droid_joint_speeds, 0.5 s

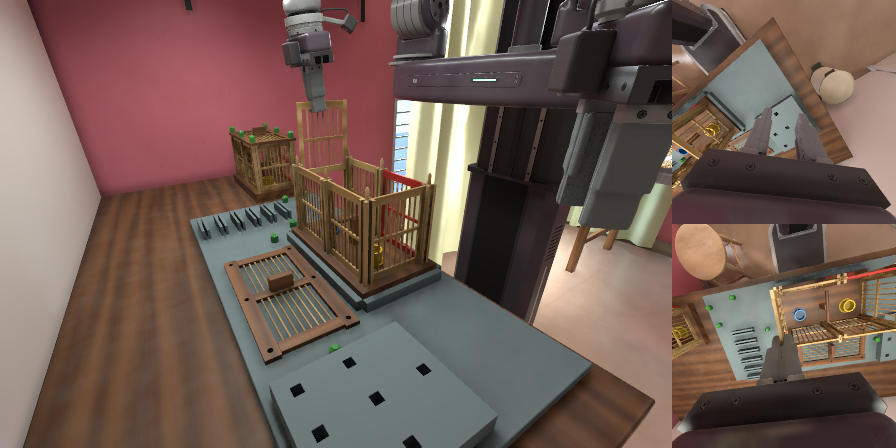R joints -5 16 17 120 1 33 4, 348 -160 1089, -12 0 -99, 0 100 0, 3. L joints 26 23 22 111 0 23 -72, 366 340 1045, 1 0 -100, 71 71 0, 34. Torso joints 849. Base. Camera 650 434 1137, -45 -79 -43, -86 51 -3

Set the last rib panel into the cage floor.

[0.00, 0.44, 0.23, -0.20, 0.01, -0.45, -0.01, 1.00, 0.00, 0.00, 0.00, 0.00, 0.00, 0.00, 0.00, 0.63, 0.000, 0.000, 0.000, 0.000]
